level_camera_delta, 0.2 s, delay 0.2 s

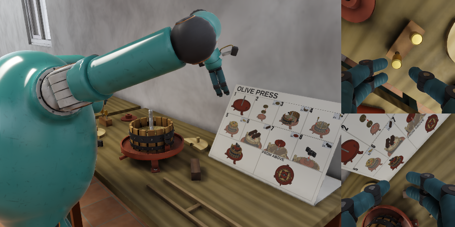R 166 217 949, 34 92 21, -12 26 -96, 22, tips 0 -20 145, 12 19 147, -12 18 146. L -404 417 1575, 1 100 4, -33 5 -94, 28, tips 0 23 145, 12 -22 146, -12 -22 146. Base. Camera 1338, -1 30 95, 100 3 0

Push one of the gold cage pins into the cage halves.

R500500500500500500501t500500500i500500500m500500500 L502528501500500500501t500500500i500500500m500500500 B500500500
